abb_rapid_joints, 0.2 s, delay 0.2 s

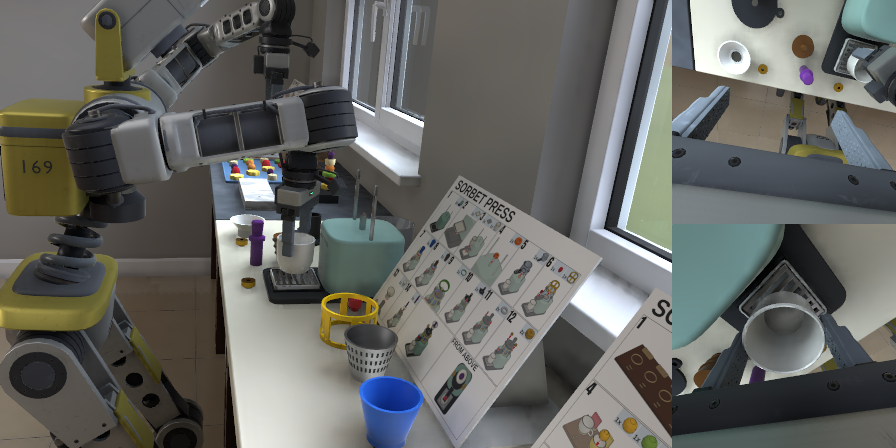R joints 102 4 -106 98 -79 74 -60, 360 53 94, 0 0 -100, -50 -87 0, 75. L joints 136 61 -100 115 124 -108 58, 325 251 327, 0 -1 -100, 0 -100 1, 110. Torso joints 388. Base. Camera 170 -1063 497, 22 93 -30, 97 -21 8
T_ROB_R: MoveAbsJ [102.5,4.3,-106.0,97.9,-79.1,73.7,-59.6], vmax, fine, tool0;
T_ROB_R: g_MoveTo 75.1;
T_ROB_L: MoveAbsJ [136.0,60.5,-99.7,114.6,124.0,-107.6,57.9], vmax, fine, tool0;
T_ROB_L: g_MoveTo 110.0;
Set_torso [387.5];
Set_base [0.0,0.0,0.0];

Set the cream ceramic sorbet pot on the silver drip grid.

T_ROB_R: MoveAbsJ [102.1,4.2,-106.3,97.6,-79.7,73.3,-59.8], vmax, fine, tool0;
T_ROB_R: g_MoveTo 67.2;
Set_base [-0.2,-0.1,0.0];
